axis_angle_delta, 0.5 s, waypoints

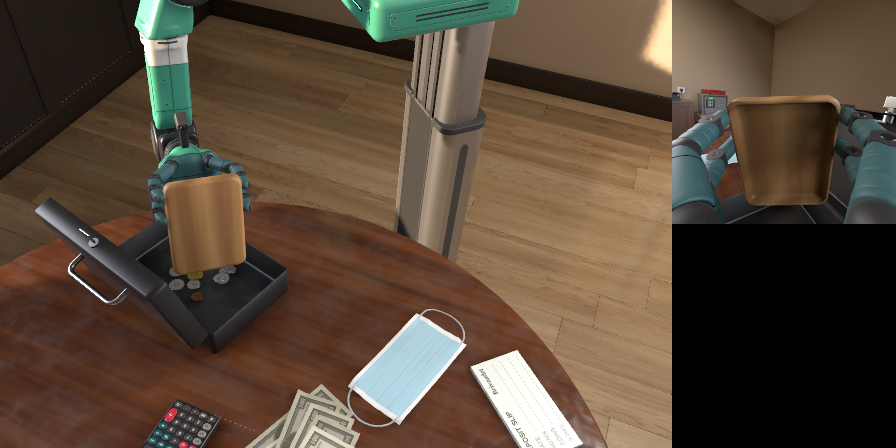R 495 347 191, -3 97 24, 99 1 10, 104, tips 18 -60 147, 18 60 147, -18 60 147, -18 -60 147. Camera 556 1055 821, -25 -67 -70, -94 35 0

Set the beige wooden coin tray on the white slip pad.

position: -7.0 4.8 3.6; rotation: -0.13 -0.44 0.89 36.7; gripper: 8.9; thumb: 0.0 1.8 0.1; index: 0.0 -2.9 0.1; middle: 0.0 -2.9 0.1; ring: 0.0 3.0 0.1
